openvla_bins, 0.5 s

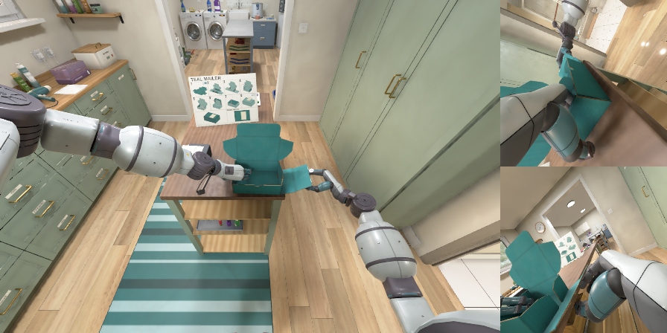R 255 69 851, -91 9 41, 15 -84 53, 28, tips 21 34 153, 30 82 155, 6 82 155. L -69 44 879, 2 11 99, -100 -1 2, 58, tips 21 -20 153, 27 -99 154, 6 -96 154. Base. Head 0 47. Camera 1547, 0 -68 -73

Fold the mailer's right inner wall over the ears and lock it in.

128 128 128 128 128 128 59 128 128 128 128 128 127 128 128 128 128 128 128 128 128 128 139 128 128 128 130 128 129 128 128 128 128 128 128 128 128
